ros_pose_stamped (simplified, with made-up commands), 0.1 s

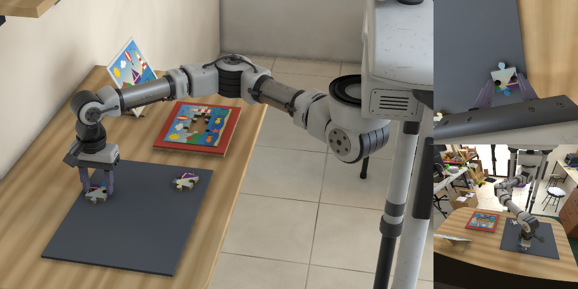R 839 -10 27, 0 0 -100, 100 -6 0, 48. Base. Camera 312 1278 1030, 15 -83 -54, -99 -17 -2
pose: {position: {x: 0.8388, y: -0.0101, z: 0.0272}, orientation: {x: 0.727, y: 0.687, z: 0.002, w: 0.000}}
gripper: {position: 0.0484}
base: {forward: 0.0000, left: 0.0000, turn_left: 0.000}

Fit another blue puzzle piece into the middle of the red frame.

pose: {position: {x: 0.8388, y: -0.0102, z: 0.0312}, orientation: {x: 0.727, y: 0.687, z: 0.003, w: 0.000}}
gripper: {position: 0.0384}
